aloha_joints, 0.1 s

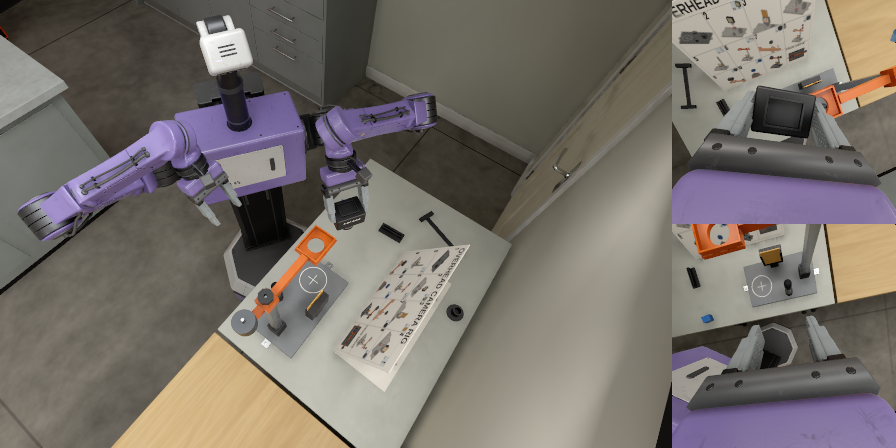R joints 120 51 117 132 77 118 18, 309 -96 384, 39 25 -89, 53 -85 0, 60. L joints 134 56 94 119 61 126 23, 414 187 404, 47 2 -88, 4 -100 0, 76. Torso joints 766. Base. Camera 812 -30 1166, -43 20 -88, 34 94 5
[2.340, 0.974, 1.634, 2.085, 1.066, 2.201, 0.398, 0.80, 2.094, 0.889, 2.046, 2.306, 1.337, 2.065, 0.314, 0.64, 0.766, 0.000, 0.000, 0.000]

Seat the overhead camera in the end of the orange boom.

[2.401, 0.802, 1.598, 1.975, 1.015, 2.313, 0.550, 0.70, 2.093, 0.890, 2.047, 2.307, 1.338, 2.064, 0.314, 0.64, 0.766, 0.000, 0.000, 0.000]
